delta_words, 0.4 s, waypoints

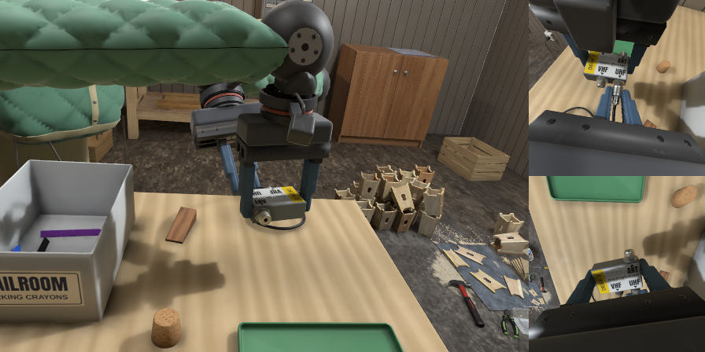R 44 265 453, 2 100 -4, -94 0 -34, 75. L 0 266 502, 33 67 -67, -93 13 -33, 17. Camera 372, 5 44 89, 99 -10 0

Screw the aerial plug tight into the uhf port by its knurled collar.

R up 2 tipaway 1 cw 1 tipleft 1 close 13 L right 2 tipaway 2 tipright 4 close 9
